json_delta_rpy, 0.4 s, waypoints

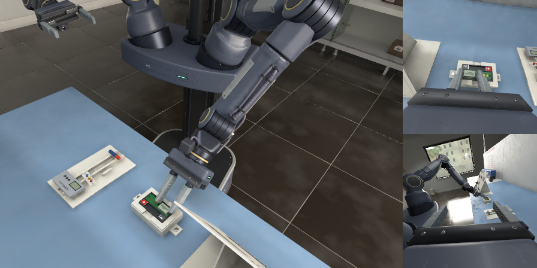R 325 -230 277, 29 95 -7, 95 -30 -11, 110. L 593 246 50, 74 -19 -65, -25 -97 0, 33. Base. Camera 947 460 636, -70 -28 -66, -43 90 7

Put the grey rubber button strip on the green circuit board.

{"right": {"position": {"x": 0.8, "y": -0.1, "z": -0.7}}, "left": {"position": {"x": -0.3, "y": -22.4, "z": 30.0}, "rotation": {"roll": 3.3, "pitch": 12.0, "yaw": -0.4}, "grip": 0.15}, "base": {"forward": -0.2, "left": 0.0, "turn_left": 0.0}}
